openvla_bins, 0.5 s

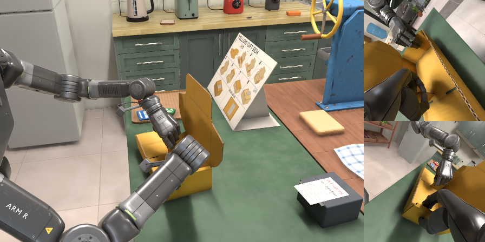R -19 177 979, 2 81 59, -25 -57 78, 13, tips 15 36 123, 23 63 125, 6 65 125, -10 43 56, -22 42 51. L -40 92 1169, 29 77 57, -45 -42 79, 0, tips 16 -38 107, 19 -52 107, 7 -45 62, -10 -43 56, -22 -42 50. Base. Camera 688, -3 -87 -49

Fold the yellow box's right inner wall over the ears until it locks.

126 144 132 116 127 130 33 127 121 130 129 133 129 128 131 129 128 128 128 128 128 128 127 128 128 128 128 128 1 128 128 128 128 128 128 128 128 128 128 128 128 128 128 128 128 128 128
